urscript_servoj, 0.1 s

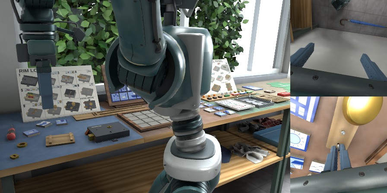R joints 47 109 -120 56 -10 48 94, 35 -772 44, 18 -2 -98, 12 99 0, 8. L joints 18 128 4 137 133 -79 78, 252 299 319, -1 -1 -100, -64 76 0, 110. Torso joints 405. Base. Camera -84 737 452, 24 -94 -25, -97 -25 2
servoj([0.8188, 1.8973, -2.1022, 0.9798, -0.1742, 0.8395, 1.6425]) # right
rq_move(237) # right
servoj([0.3095, 2.2376, 0.0699, 2.3902, 2.3222, -1.3856, 1.3596]) # left
rq_move(0) # left
set_torso([0.405])
set_base([0.000, 0.000, 0.0000])

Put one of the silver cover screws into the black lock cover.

servoj([0.7641, 1.9421, -2.0228, 1.0161, -0.2096, 0.8565, 1.6664]) # right
rq_move(254) # right
servoj([0.3105, 2.2370, 0.0683, 2.3902, 2.3216, -1.3857, 1.3590]) # left
